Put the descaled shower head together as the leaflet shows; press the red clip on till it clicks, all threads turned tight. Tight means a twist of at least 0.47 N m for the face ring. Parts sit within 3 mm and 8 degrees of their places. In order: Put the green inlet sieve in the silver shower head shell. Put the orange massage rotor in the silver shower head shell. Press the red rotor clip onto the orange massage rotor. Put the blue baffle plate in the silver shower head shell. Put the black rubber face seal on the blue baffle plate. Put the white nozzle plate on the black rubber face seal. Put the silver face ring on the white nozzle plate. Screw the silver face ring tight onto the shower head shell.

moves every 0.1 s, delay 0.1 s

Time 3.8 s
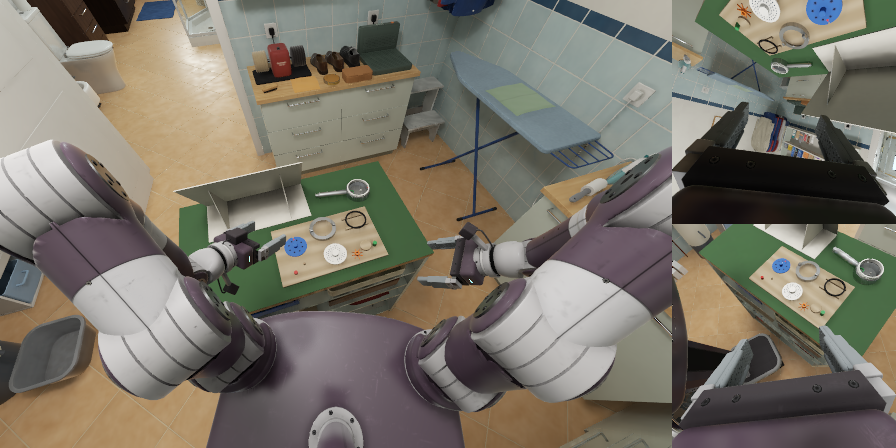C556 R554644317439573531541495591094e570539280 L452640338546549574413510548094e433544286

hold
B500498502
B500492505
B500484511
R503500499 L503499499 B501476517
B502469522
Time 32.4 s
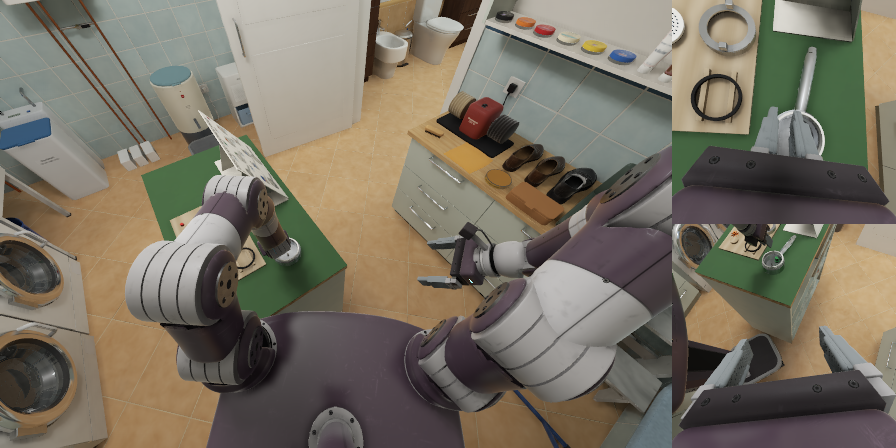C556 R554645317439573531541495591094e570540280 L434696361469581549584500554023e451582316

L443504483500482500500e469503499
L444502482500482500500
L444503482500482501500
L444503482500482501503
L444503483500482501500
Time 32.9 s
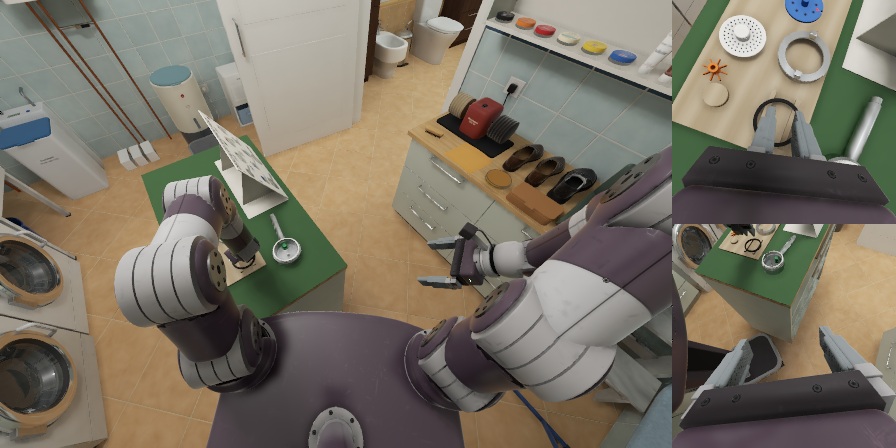C556 R554645317439573531541495591094e570539280 L405698353456582537564499577028e434584315

L444503482499482500500
L445502483499483500500
L448502483500484501500
L458502486500486501500
L469501489500489501503
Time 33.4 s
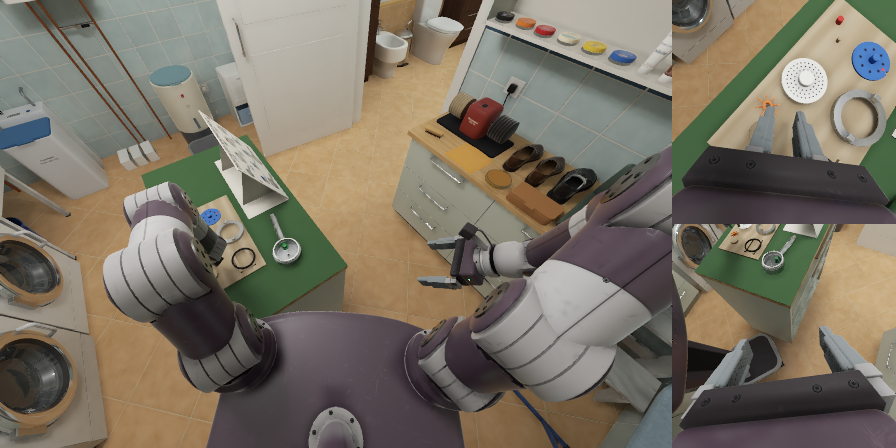C556 R554645317439573531541495591094e570539280 L377700345447582522538499592028e419587313

L483500493
L494499497
L500499499500499500500
hold
hold
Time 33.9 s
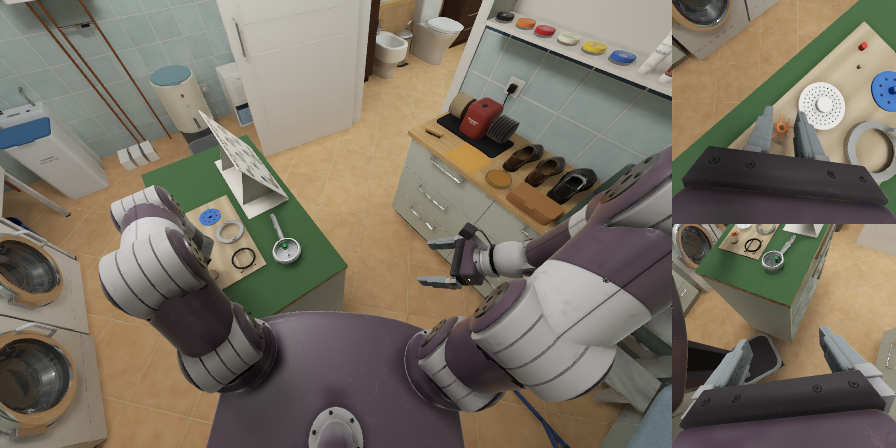C556 R554645317439573531541495591094e570539280 L370700343446582518531499595031e417588313

hold
hold
L501509500
L502519501499500501500
L502522500
L501518500
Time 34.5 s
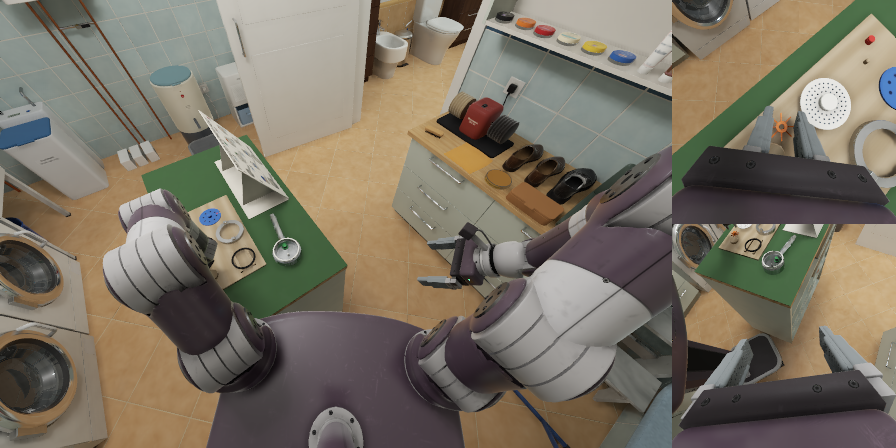C556 R554645317439573531541495591094e570539280 L371707343445582517531501595031e416594315

L501511499
hold
hold
L500498499500500500469
hold
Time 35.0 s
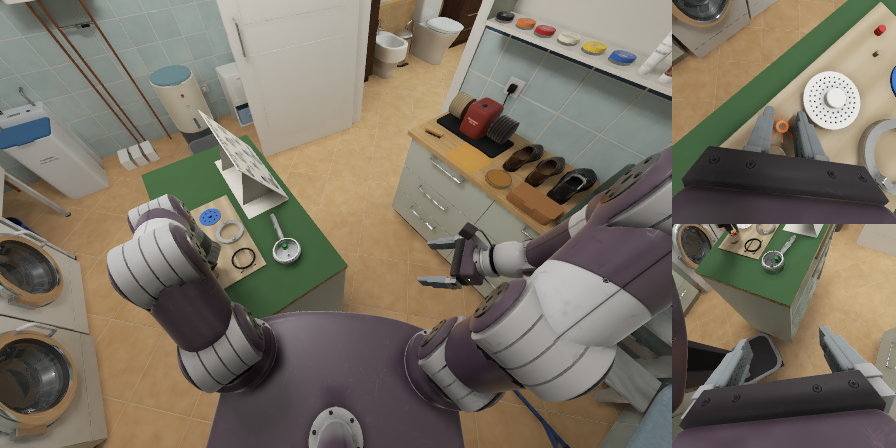C556 R554645317439573531541495591094e570539280 L371710343445582517531501595027e416597316

hold
hold
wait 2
L500487499
L502475499
L508465501500502500500
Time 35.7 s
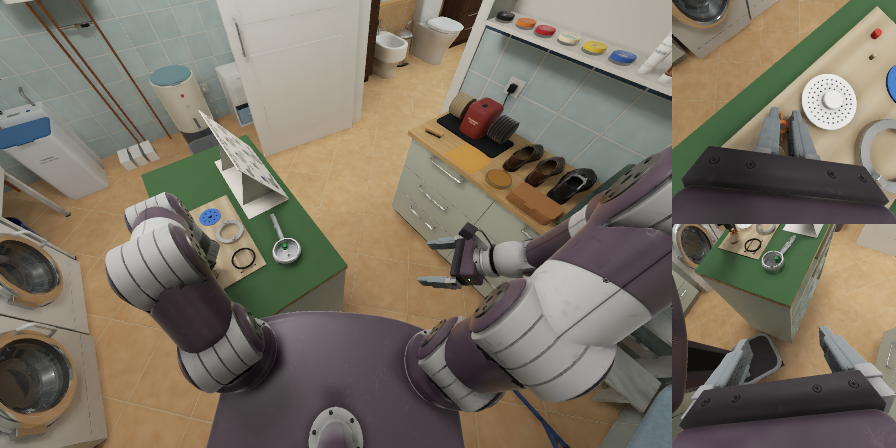C556 R554645317439573531541495591094e570539280 L371705343445582517531501595017e417592315

L517463503500504500500
L533474506500508500500
L547490508500511500500
L553498510500513500500
L555500511500513499500
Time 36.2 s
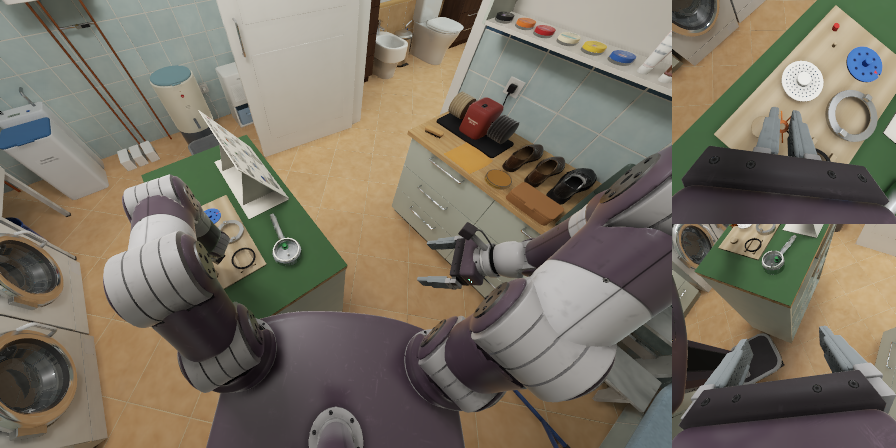C556 R554645317439573531541495591094e570539280 L390694347448581525545501589017e429581314

L555500511500513499500
L555500510500513499500
L556500511501514499500
L555499511501514499500
L556500511500514499500
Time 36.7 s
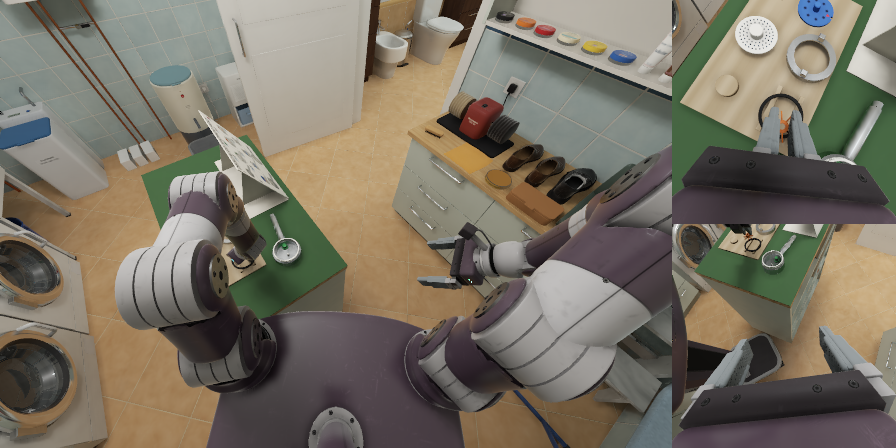C556 R554645317439573531541495591094e570539280 L419694353455581537565501576017e447580316

L555500510500514499500
Re499500500 L556500511500514499500e533499504
L554501510500513499500
L543508508500510499500
L530515505500507499500
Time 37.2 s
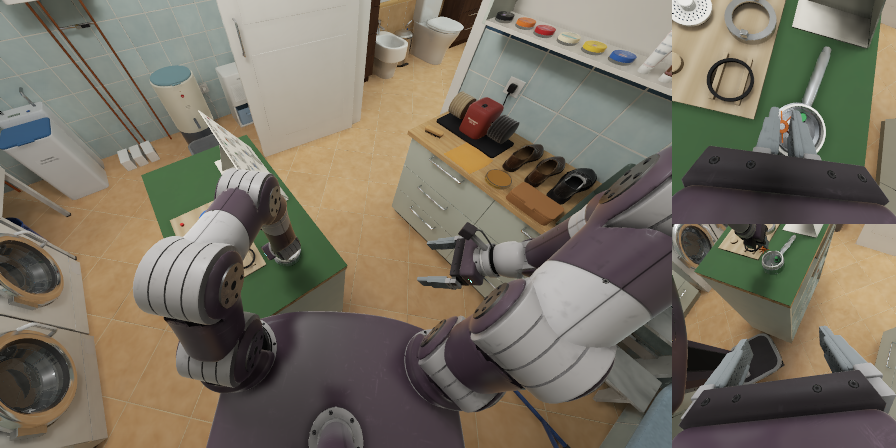C556 R554645317439573531541495591094e569539280 L446696358465582546580501560017e464581317

L516519503500504499500
L506519500500502499500
L501513499
hold
hold
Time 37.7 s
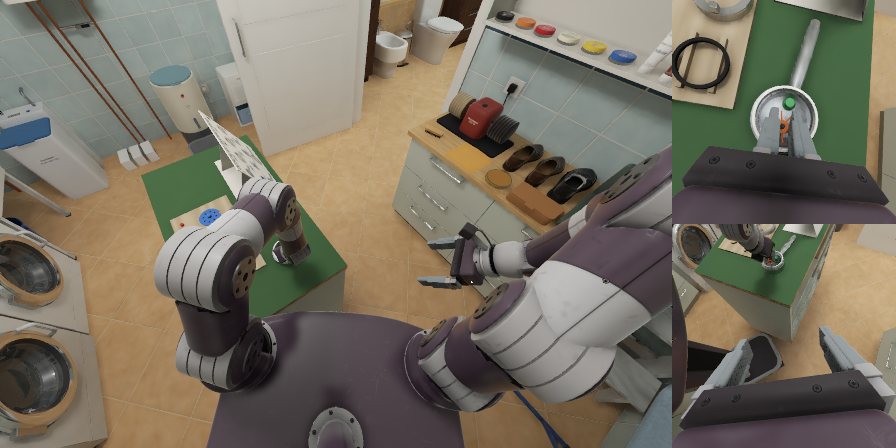C556 R554645317439573531541495591094e569539279 L451704359467582547582500557017e467588319

hold
hold
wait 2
L499500500
L499501501
L500501501500500501500
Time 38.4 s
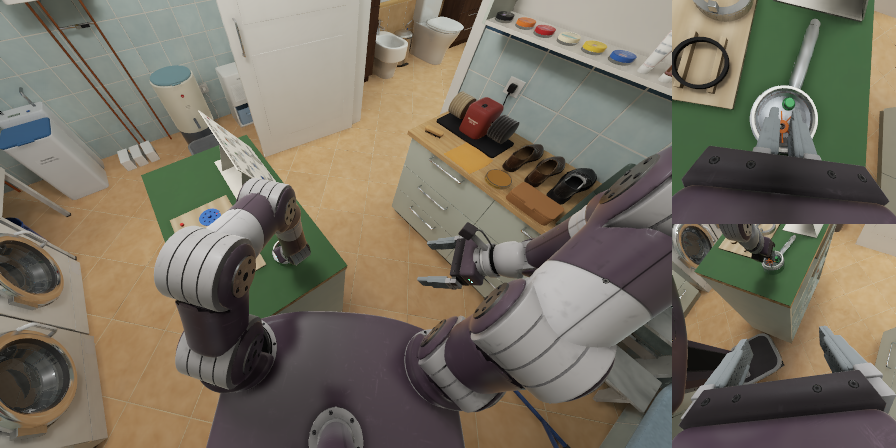C556 R554645317439573531541495591094e569539280 L450704360467582547582500557017e466589319

hold
L500505499
L499509499
L499510499
L500507499
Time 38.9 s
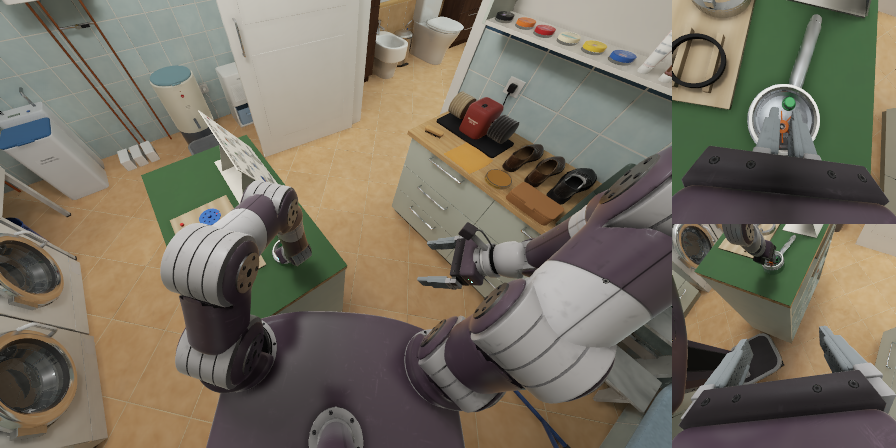C556 R554645317439573531541495591094e569539280 L450707360466582547582501557017e467592320

L500506499
L499506499
L499506500
L500505499
L500503499
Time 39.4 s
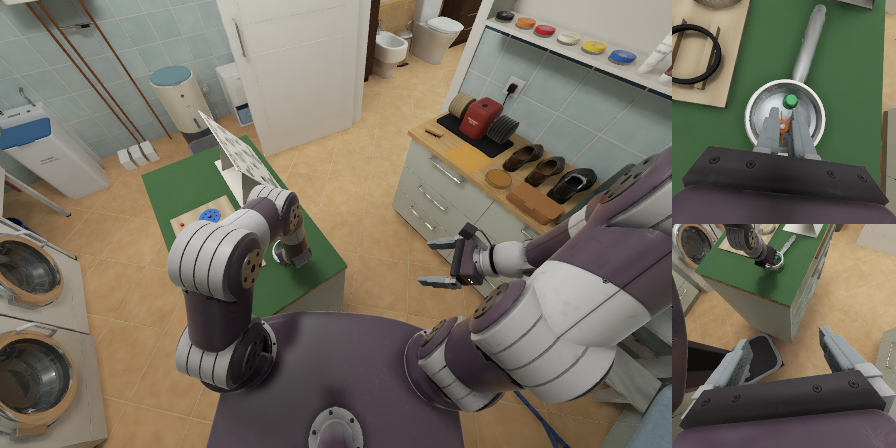C556 R554645317439573531541495591094e569539280 L450711360466582547582501557017e467596321

hold
hold
L499500499500500500510
L499500499500500500506
hold
hold
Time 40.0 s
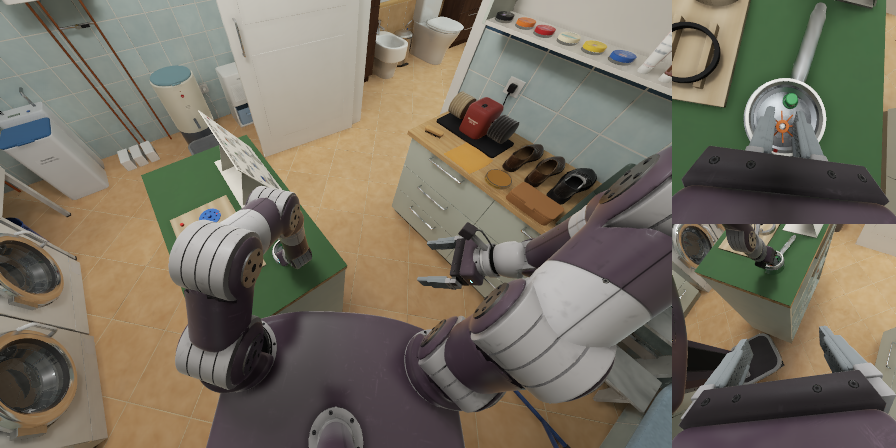C556 R554645317439573531541495591094e569539280 L450711360466582547582501557023e467596321

L500493499
L500481499
L496469500
L490462502500499500500
L477468506500497500500
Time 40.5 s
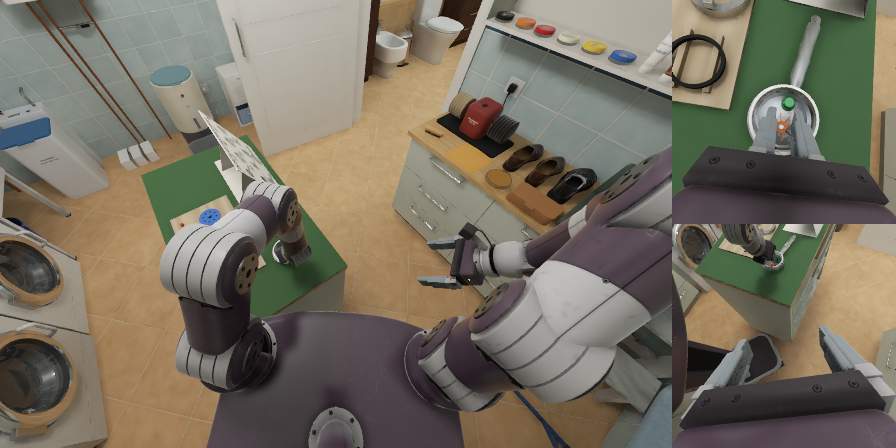C556 R554645317439573531541495591094e569539280 L449702360466581547582501557023e465585318

L460484511500495501500
L448497514501493501500
L444501515501493501500
L445502515501493502503
L445501514502493502500
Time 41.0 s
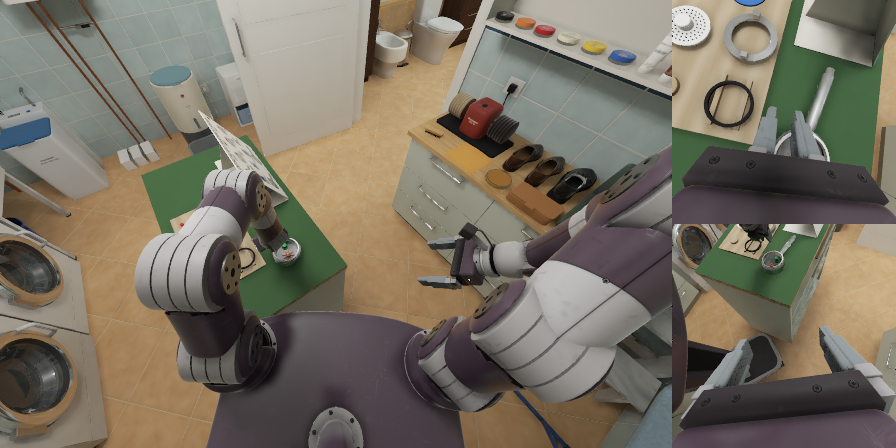C556 R554645317439573531541495591094e570539279 L427696367461581544576501565023e449584321

L445501514502493502500
L445501514502493502500
L446501515502493501500
L445501515502493501500
L445501514501493502500
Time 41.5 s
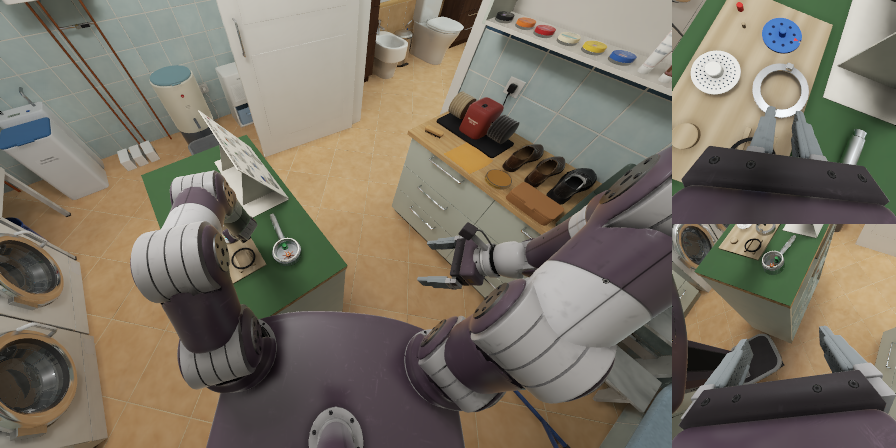C556 R554645317439573531541495591094e570539280 L398697376454579541568501574026e432590324

L446501514501493502500
L446501515502493502500
L445501515502493502500
L445501515502493502500
L445501515502493502500
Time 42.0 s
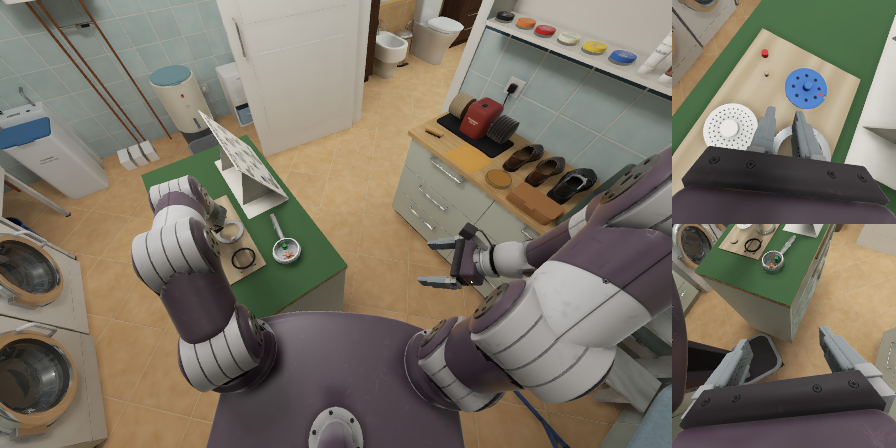C556 R554645317439573531541495591094e570539279 L369699384447577536558501582026e417599328

L446501515501493501503
L446501515501493501500
L454501513502495502500
L463500510502496502500
L477499507
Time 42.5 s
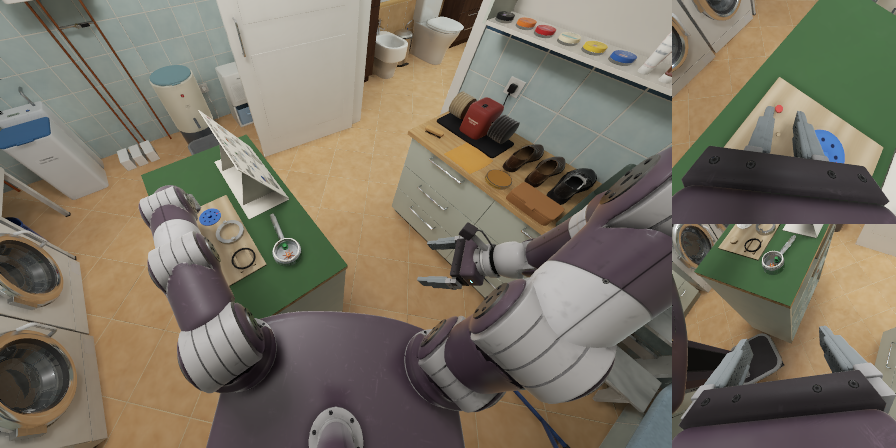C557 R554645317439573531541495591094e570539279 L342700391442575531548500588029e406613330

L490499503501499501500
hold
hold
hold
hold
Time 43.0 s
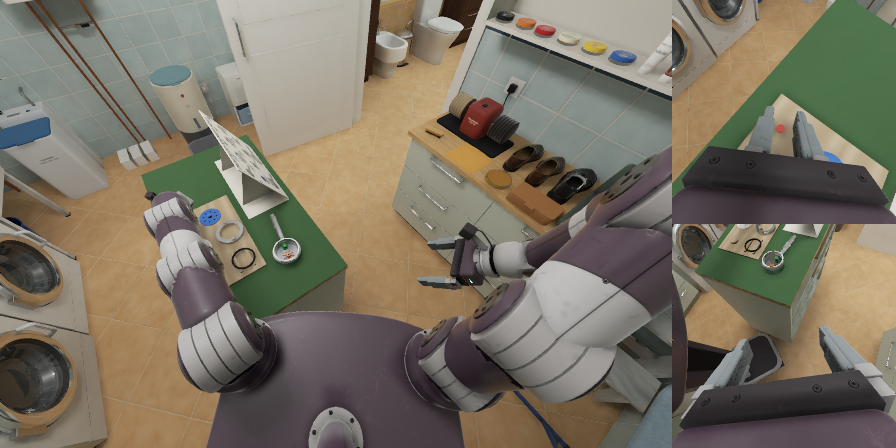C556 R554645317439573531541495591094e570539279 L338700392441574531547500588029e405616329

hold
hold
hold
L501498499
L502497499
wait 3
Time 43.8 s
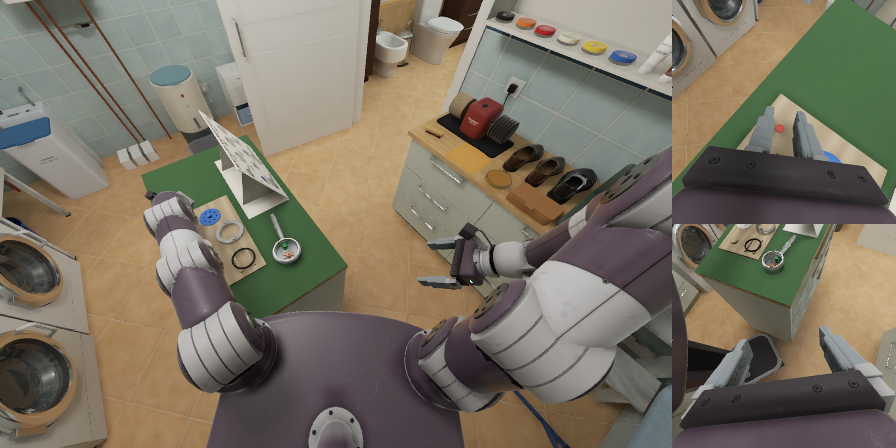C556 R554645317439573531541495591094e570539279 L338700393441574531547500588029e405616329

L501510499
L501521499
L501524499
L500520499
L500511499
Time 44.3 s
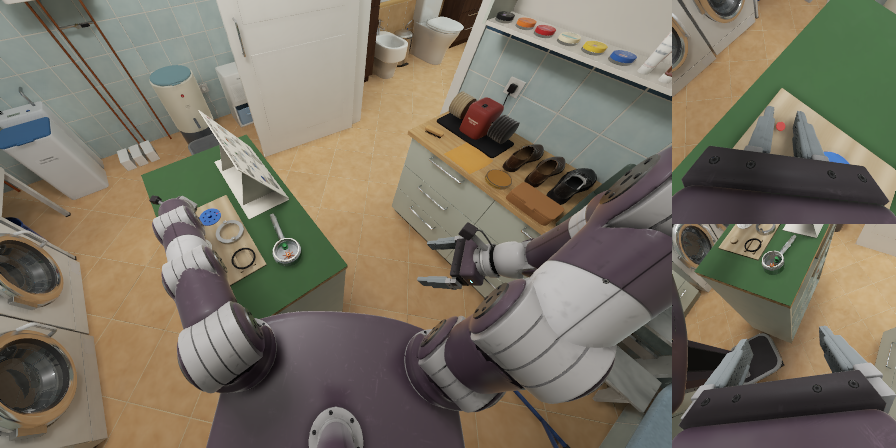C557 R554645317439573531541495591094e570539279 L338708392441575531547500588029e407628328

L500503499
hold
L501499499500499500471
hold
hold
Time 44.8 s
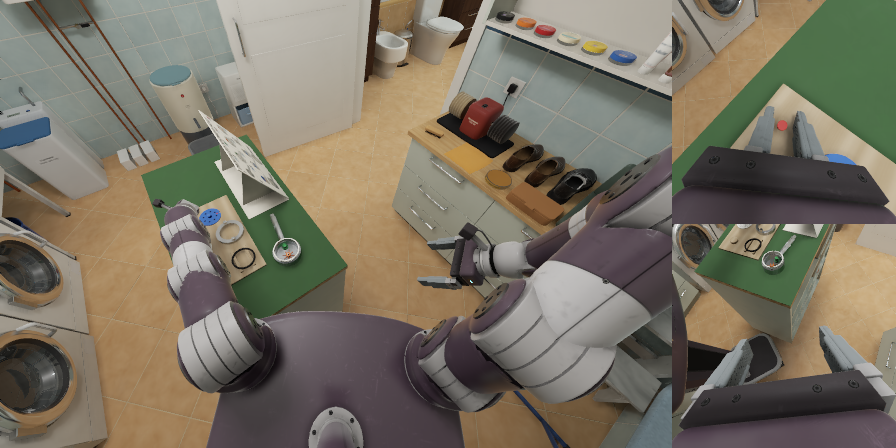C556 R554645317439573531541495591094e570539279 L338710393441575531546500589013e407631327

hold
hold
hold
L501486498
L502473498
L509463496500501500500
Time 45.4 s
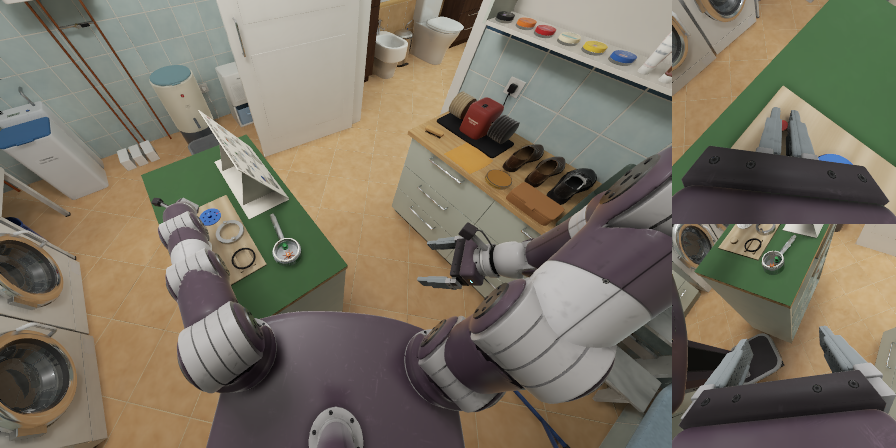C557 R554645317439573531541495591094e570539279 L338705393440574531546500589013e406623329

L520463492500503500500
L535473488500504500500
L549488483499505499500
L555497482499506499500
Re499500500 L555499482499507499500e523474499
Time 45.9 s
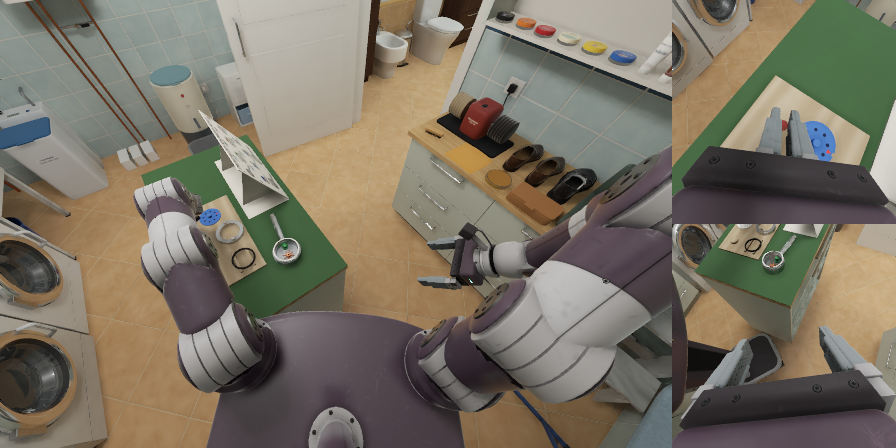C556 R554645317439573531541495591094e570539279 L356695387443574536553500585013e413598330

L555500482500507499500
L554500483500507499500
L555500483500507500500
L555500483499507500500
L554500483499506499500
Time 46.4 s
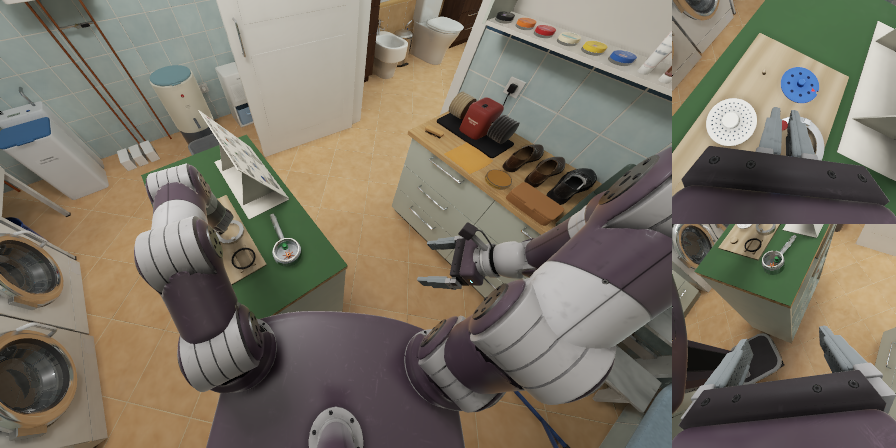C556 R554645317439573531541495591094e570540279 L385695379448574543563500577013e426588329

L554500483500506499500
L554499483500507500500
L554500483500507500500
L553500483500507499500
L554500483500507499500
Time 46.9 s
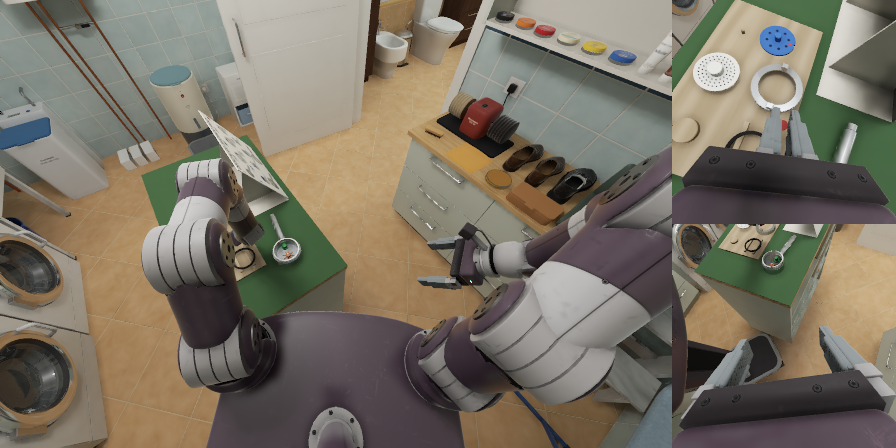C556 R554645317439573531541495591094e569540279 L413695370453574549572500569013e443584328

L554500483500507500500
Re499500500 L554500483500507500500e541498499
L553500483500507500500
L552501483499507500500
L544506486499506499500
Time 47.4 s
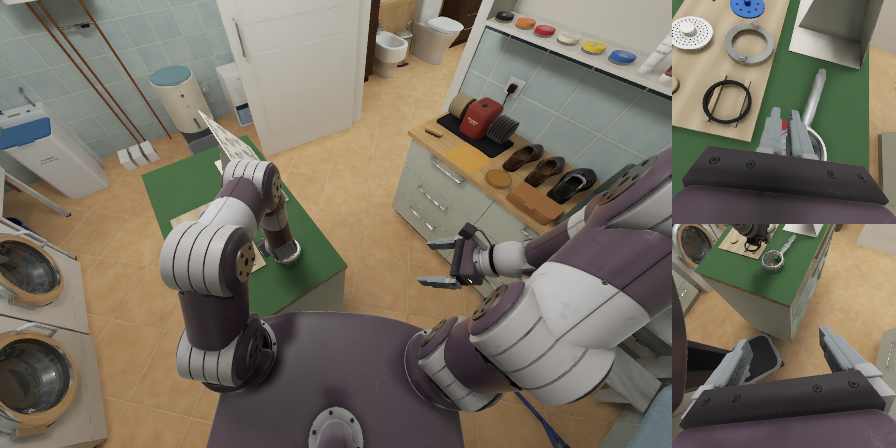C556 R554645317439573531541495591094e569540279 L441695362459574554580500560013e464583326

L534513489500504499500
L518519494500503499500
L506520497
L500512499
L499504499
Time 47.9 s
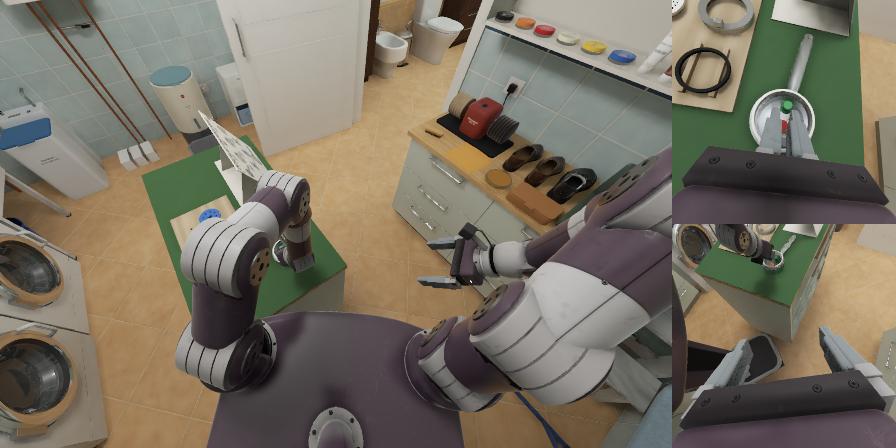C556 R554645317439573531541495591094e569540279 L451703359462574555582500557013e472591325

hold
hold
hold
hold
hold
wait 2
